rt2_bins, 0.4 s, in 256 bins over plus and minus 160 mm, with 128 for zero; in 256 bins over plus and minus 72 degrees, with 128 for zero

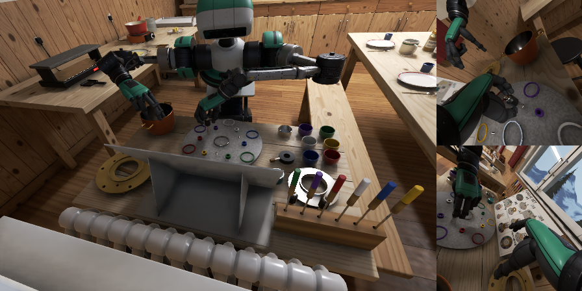R 546 -250 886, 14 21 -97, 55 79 26, 96, tips 15 -12 123, 23 106 124, 6 106 125, -10 40 67, -21 39 60. L 450 -70 791, 3 -13 -99, -18 97 -14, 31, tips 15 -24 124, 24 -70 125, 6 -70 126, -10 -42 61, -22 -40 55. Base. Camera 1123 78 1261, -73 -12 -67, -10 99 -7

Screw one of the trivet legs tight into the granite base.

0 128 128 128 128 128 128 0 128 128 128 128 128 128 128 128 128 128 128 128 128 128 128 128 125 125 143 133 174 173 128 128 128 128 128 128 128 128 128 128 129 130 128 129 130 128 128 128
